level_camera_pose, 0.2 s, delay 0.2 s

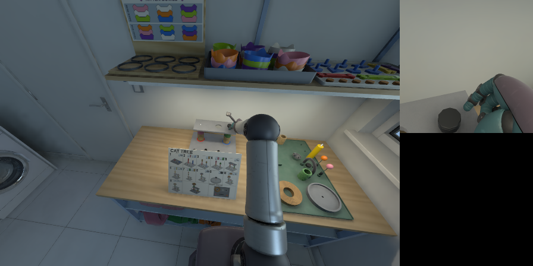R 242 651 756, -29 84 46, 72 -13 68, 26, tips 16 18 124, 15 75 125, 6 45 68, -10 40 61, -22 40 55. Base. Camera 860, 0 69 73, 100 0 0
R560663439471584546572487568026t500500500i500500500m500500500r500500500l500500500 B500500500

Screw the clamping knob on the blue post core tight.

R557663447461584538554487583025t499500500m500499506r500500503l500500503
